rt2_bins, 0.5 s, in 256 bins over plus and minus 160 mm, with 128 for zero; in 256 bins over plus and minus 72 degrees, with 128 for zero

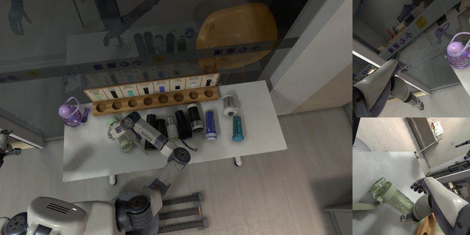R 516 -92 845, 24 11 -96, -40 92 0, 80, tips 15 -1 124, 21 94 126, 4 94 126, -12 95 122, -28 96 107. L 479 400 1050, 20 10 -97, -95 -24 -22, 96, tips 15 12 123, 21 -106 124, 4 -106 125, -13 -107 122, -28 -104 102. Base. Camera 70 -374 2177, 35 -5 -93, -14 -99 0

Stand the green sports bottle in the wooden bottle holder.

0 137 132 90 128 128 128 42 128 128 128 128 128 128 128 128 128 128 128 128 128 128 128 128 128 128 128 128 128 0 128 128 128 128 128 128 128 128 128 128 128 128 128 128 128 128 128 128
